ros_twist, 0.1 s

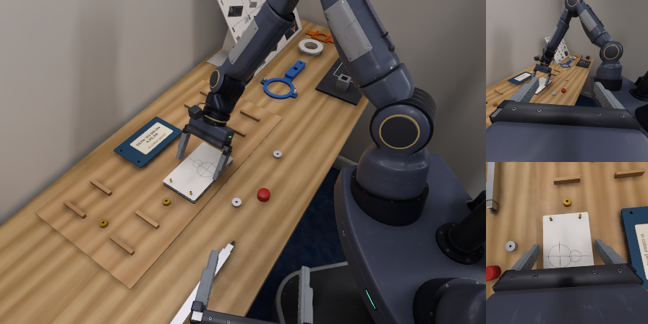R 464 -351 42, 41 42 -81, 71 -71 0, 110. L 415 46 299, -35 -93 -15, -94 35 -1, 110. Base. Camera 487 206 731, -16 -61 -77, -98 20 4

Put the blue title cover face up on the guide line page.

right_twist: {linear: {x: 0.064, y: -0.054, z: 0.077}, angular: {x: 0.07, y: -0.05, z: 0.00}}
right_gripper: {position: 0.110}
left_twist: {linear: {x: 0.000, y: 0.000, z: 0.000}, angular: {x: 0.00, y: 0.00, z: 0.00}}
left_gripper: {position: 0.110}
cmd_vel: {linear: {x: 0.000, y: 0.000}, angular: {z: 0.00}}
